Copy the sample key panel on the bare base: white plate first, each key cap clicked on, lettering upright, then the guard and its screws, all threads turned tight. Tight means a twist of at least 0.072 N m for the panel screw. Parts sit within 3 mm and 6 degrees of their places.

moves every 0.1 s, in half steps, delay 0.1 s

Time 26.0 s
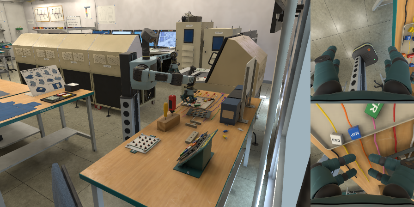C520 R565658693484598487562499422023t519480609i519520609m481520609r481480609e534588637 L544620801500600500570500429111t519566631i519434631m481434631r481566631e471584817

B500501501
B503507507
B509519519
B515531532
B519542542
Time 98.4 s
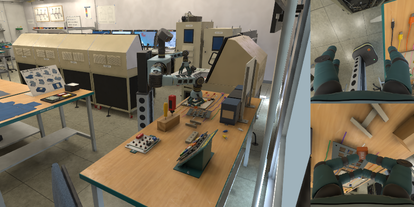C520 R569637624501598522400500502011t519487608i519514609m481506608r481495608e496579597 L577620828500600500570500429111t519566631i519434631m481434631r481566631e505585844

R459496396499584501500
R456498399499584501500
R450500402499586501500
R447500405499586501500
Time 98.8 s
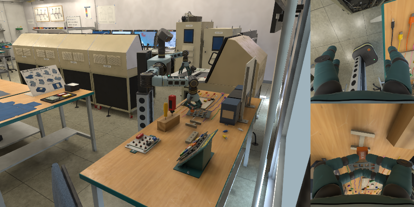C520 R562636605511598518415500553011t519487608i519514609m481506608r481495608e482579599 L577620828500600500570500429111t519566631i519434631m481434631r481566631e505585844

R441502410499584501500e438508524 Le501500499
R438504413499584501500
R435508415500584500500
R431510417500584500500
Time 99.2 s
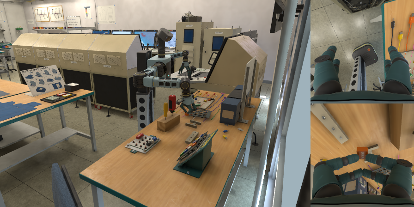C520 R552637588519598510455500589011t519487608i519514609m481506608r481495608e470580604 L577620828500600500570500429111t519566631i519434631m481434631r481566631e505585844

R427510418499584501500
R425512419499586501500e461502525
R422514422499586501500e465508524 Le500492500
R419516425499584501500
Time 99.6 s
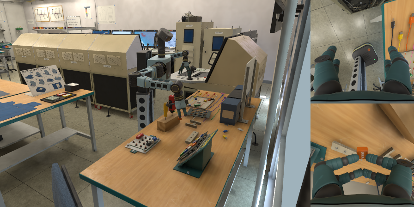C520 R539639573521598499507499600011t519487608i519514609m481506608r481495608e461580609 L577620828500600500570500429111t519566631i519434631m481434631r481566631e505585843

R418518426499584501500
R416520427499584501500
R415520429499586501500e482498513
R412520429499586501500e488502511 Le503502500
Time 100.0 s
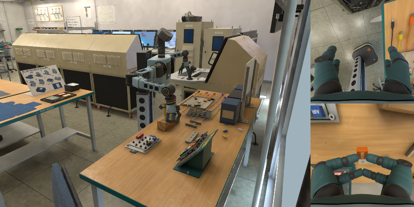C520 R524642559518598489557499582011t519487608i519514609m481506608r481495608e456581613 L577620828500600500570500429111t519566631i519434631m481434631r481566631e505584844

R411522430499584501500e493506507
R411522430499584501500t500507496i500488490
R409526431499584501500
R411524430499586501500
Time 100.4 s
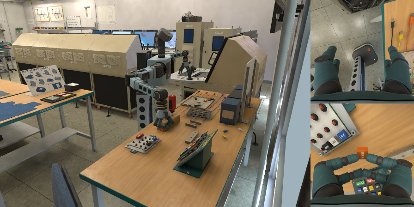C520 R507647546509598482591499541011t519487609i519514609m481506608r481495608e454581614 L577620828500600500570500429111t519566631i519434631m481434631r481566631e505585844

R409526431499586501500e519504485
R409526431499584501500e529508476
R409526431499584501500e536508475
R413526433499580501500i500489492e549510465
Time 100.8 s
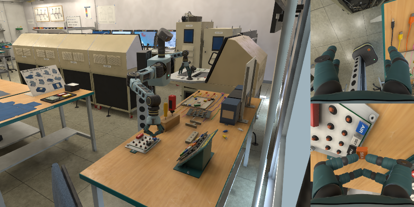C520 R490652533498598480599499488011t519486609i519513608m481506608r481495608e458582611 L577620828500600500570500429111t519566631i519434631m481434631r481566631e505584843

R428522446499568501500
R446514460499550501500
R470506476497530503500
hold
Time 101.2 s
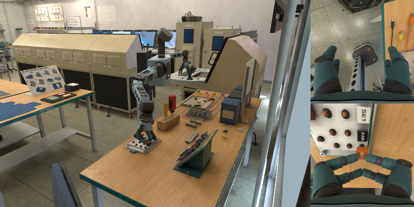C520 R477656523491598483587500450011t519486610i519513608m481506608r481495608e466583606 L577620828500600500570500429111t519566631i519434631m481434631r481566631e505585843

hold
Rt500506496i500493495m500494496r500506495
Rt500504497i500495497m500496498r500504497
Ri500495498
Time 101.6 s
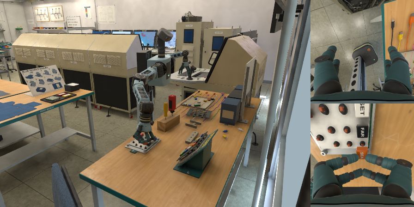C520 R477656522489598482585500448011t519486609i519513608m481506608r481495608e468583605 L577620828500600500570500429111t519566631i519434631m481434631r481566631e505585844

hold
R501506501t500505496i500492495m500493495r500507495
R504520504500498500500t500507495i500490492m500491493r500509493
R504530504i500489492
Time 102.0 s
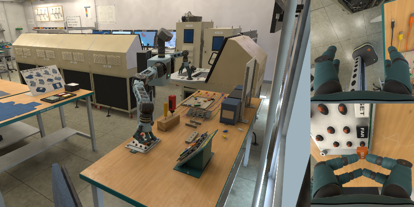C520 R477657522489598482585500448011t519486609i519514609m481506608r481495608e468583605 L577620828500600500570500429111t519566631i519434631m481434631r481566631e505584844

R503534503r500509493
R501532501t500508494i500487490m500489491r500511491
R500530503t500510493i500485488m500488489r500513489
R500524503t500509494i500486489m500488490r500512490
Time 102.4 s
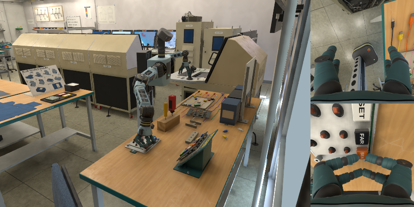C520 R477662523489598482586500448011t519486608i519514608m481505608r481495608e470584604 L577620828500600500570500429111t519566631i519434631m481434631r481566631e505584843

Rr500513489
R501514501501500501500t500510493i500483489m500486488r500514487
R501498501t500511493i500481487m500485486r500516485
R501490501t500512492i500480485m500483484r500517483
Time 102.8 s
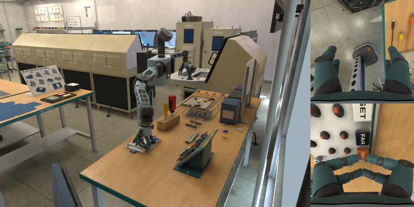C520 R477663523490598483586500448012t519487607i519515607m481505608r481496608e471584603 L577620828500600500570500429111t519566631i519434631m481434631r481566631e505584843

R501490501t500513490i500479483m500482482r500518482
Rt500514489
Rm500483483
hold
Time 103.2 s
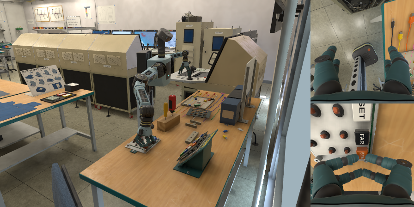C520 R477662523489598483586500448011t519486609i519514609m481505608r481496608e470584604 L577620827500600501570500429111t519566631i519434631m481434631r481566631e505585844

hold
R501492501t500508494i500488492m500490492r500510492
Rt500500499i500500499m500499500r500499500
Rt500498500i500502500m500502500r500498500
R500492503t500496500i500505500m500504500r500496500
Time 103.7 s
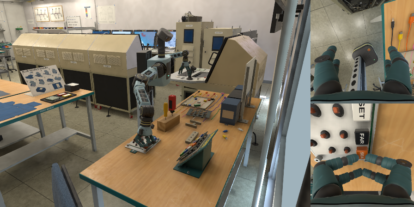C520 R477662523489598482586500448012t519486609i519514609m481506609r481494609e470584604 L577620828500600500570500429111t519566631i519434631m481434631r481566631e505585844

Rt500494500i500506500m500511499r500489499
Rt500497500i500503500m500510500r500489500
hold
hold
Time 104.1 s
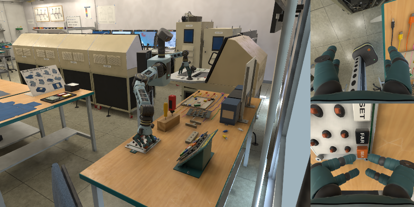C520 R477661523489598482586500448021t519481609i519518609m481516608r481484609e470584604 L577620828500600500570500429111t519566631i519434631m481434631r481566631e505584844

Rm500502500
R501498501
R501490501t500499500i500502500m500503500r500498500
R501478501
R515466510500492500500
